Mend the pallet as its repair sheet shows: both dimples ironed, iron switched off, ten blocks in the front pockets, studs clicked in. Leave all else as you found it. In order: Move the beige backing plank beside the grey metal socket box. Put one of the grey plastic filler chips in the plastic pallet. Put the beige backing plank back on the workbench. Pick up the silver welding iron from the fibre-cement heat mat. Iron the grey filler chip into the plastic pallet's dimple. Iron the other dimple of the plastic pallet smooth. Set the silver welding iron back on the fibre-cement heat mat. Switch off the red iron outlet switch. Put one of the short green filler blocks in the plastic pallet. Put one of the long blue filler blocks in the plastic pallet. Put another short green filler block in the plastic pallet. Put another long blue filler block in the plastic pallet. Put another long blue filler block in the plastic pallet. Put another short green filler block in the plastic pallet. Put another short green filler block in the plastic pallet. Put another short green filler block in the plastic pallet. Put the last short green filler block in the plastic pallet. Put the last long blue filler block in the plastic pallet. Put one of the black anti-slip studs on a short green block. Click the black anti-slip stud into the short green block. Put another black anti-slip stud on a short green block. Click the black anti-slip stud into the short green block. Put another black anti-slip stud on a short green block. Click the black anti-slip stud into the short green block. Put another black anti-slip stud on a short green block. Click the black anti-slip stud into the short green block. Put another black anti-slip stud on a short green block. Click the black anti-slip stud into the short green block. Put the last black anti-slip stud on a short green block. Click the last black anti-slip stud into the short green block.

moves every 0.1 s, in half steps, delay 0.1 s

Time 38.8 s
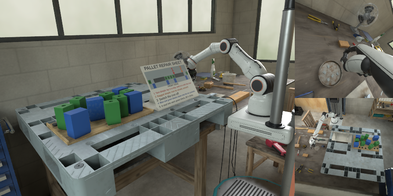C516 R594611720500600500505500600000t547610635i540656672m507557591r486553583l469553577e639515598

Rt490435543i488495503m501502507r500500502l500500502
Rt484399539i488493504m501503510r500501505l501501504
Rt481402517i490494502m501501508r500503508
Rt484440499i492497501m500503507l501502505
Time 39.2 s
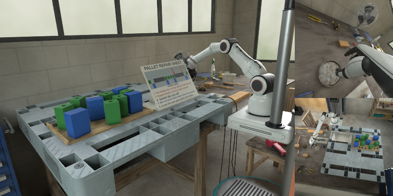C516 R594611720500600500505500600071t531513681i526649676m509559601r486555589l470554581e639515598

Rt490472494i495499500m500503505r500502504l500501504
Rr500501502l501500502
Rr500501502l501500501
hold
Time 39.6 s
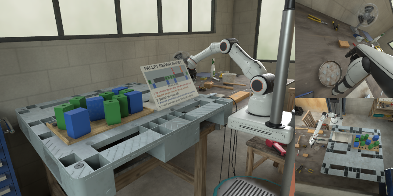C516 R594611720500600500505500600099t521485675i521648676m509562606r486557593l470555584e639515598

Rt500499500
hold
hold
hold
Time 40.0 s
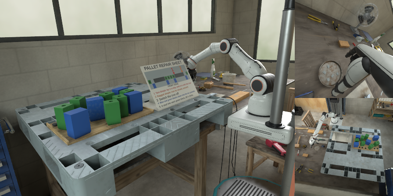C516 R594611720500600500505500600100t521484675i521648676m509562606r486557594l470555585e639515598

hold
hold
hold
hold
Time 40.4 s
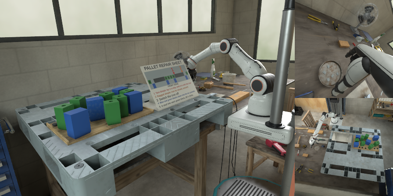C516 R594611720500600500505500600100t521484675i521648676m509562606r486557594l470555585e639515598

hold
hold
hold
hold
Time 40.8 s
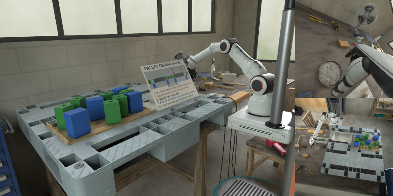C516 R594611720500600500505500600100t521484675i521648676m509562606r486557594l470555585e639515598

hold
hold
hold
hold
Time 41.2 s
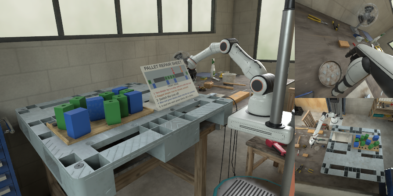C516 R594611720500600500505500600100t521484675i521648676m509562606r486557594l470555585e639515598

hold
hold
hold
hold
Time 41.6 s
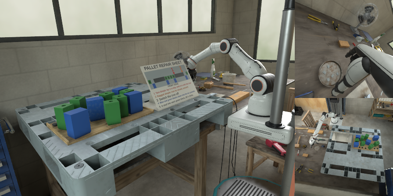C516 R594611720500600500505500600100t521484675i521648676m509562606r486557594l470555585e639515598

hold
hold
hold
hold
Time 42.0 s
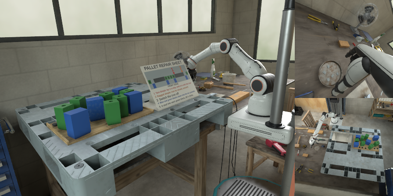C516 R594611720500600500505500600100t521484675i521648676m509562606r486557594l470555585e639515598

hold
hold
hold
hold
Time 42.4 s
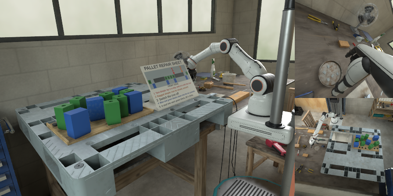C516 R594611720500600500505500600100t521484675i521648676m509562606r486557594l470555585e639515598

hold
Rt500501500i500497501
R498498500502508500500t500506502i500487502
R492502500502516500500t500511502i500482502
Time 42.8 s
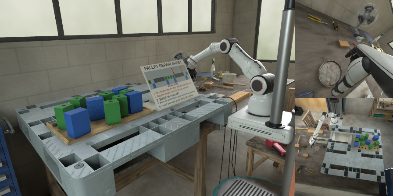C516 R594611721500600500508500600096t521486676i521643677m509562606r486557594l470555585e639515598

R486504502500526500500t500515501i500486501
R482508503500532500500i500489500
R482508503500532500500t500509499i500489500
R484510500500530500500t500510500i500489500
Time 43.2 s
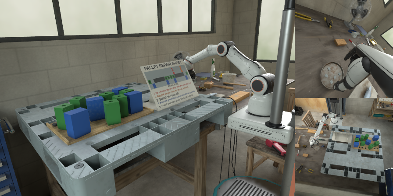C516 R591613721499600500529500596070t521502677i521624678m509562606r486557594l470555585e634521600

R488514502500526498500t500512500i500489500
R490518502500522498500t500512500i500489492
R492520500500514498500t500510500i500489486
R496518498500510500500t500509496i502489480
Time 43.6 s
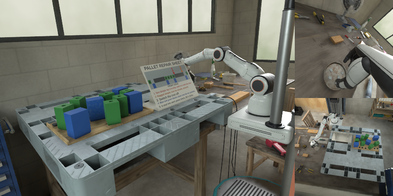C516 R588616722500600500543500590050t521515677i522609673m509562606r486557594l470555585e630527603

R498518500500508500500t500509490i502490486
R498518500500506500500t501510482i502490493
R498520498500506500500i501490499
R496518498500508500500t501507488i501488500
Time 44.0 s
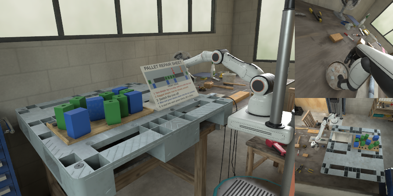C516 R588621722500600500549500587029t523528663i524596656m509562606r486557594l470555585e628532604

R496518500500508500500t501510495i500495500
R496518500500506500500t502510497i501495500
R498514498500504500500t501508499
R500508498502504500500t501506500
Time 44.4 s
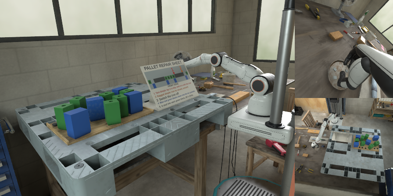C516 R586625723500600499553500585013t524540655i525587657m509562606r486557594l470555585e626538606

R500504498t500505500
R500502498t500502499i500494498m500500498r500500498l500501499
Rt500500499i500499500m500499500r499500500l500501500
Rt500504500
